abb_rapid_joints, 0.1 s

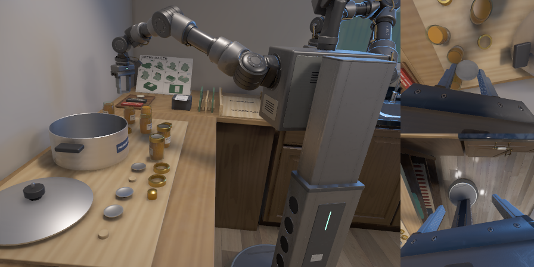R joints 139 28 -97 131 -71 43 -162, 354 -160 335, 0 0 -100, 0 -100 0, 110. L joints -51 135 -7 54 -41 58 153, 493 725 197, 0 0 -100, -77 64 0, 50. Torso joints 747. Base. Camera -823 616 508, 91 -20 -37, -18 -98 7
T_ROB_R: MoveAbsJ [139.4,27.7,-97.1,131.3,-70.6,43.1,-161.5], vmax, fine, tool0;
T_ROB_R: g_MoveTo 110.0;
T_ROB_L: MoveAbsJ [-50.8,134.9,-7.1,54.0,-40.9,57.7,152.5], vmax, fine, tool0;
T_ROB_L: g_MoveTo 50.1;
Set_torso [747.3];
Set_base [0.0,0.0,0.0];

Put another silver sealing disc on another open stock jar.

T_ROB_R: MoveAbsJ [139.7,27.8,-96.8,131.8,-70.5,43.2,-160.9], vmax, fine, tool0;
T_ROB_L: MoveAbsJ [-50.0,134.7,-7.3,54.8,-41.1,57.2,152.3], vmax, fine, tool0;
T_ROB_L: g_MoveTo 40.1;
Set_base [41.0,0.1,0.3];
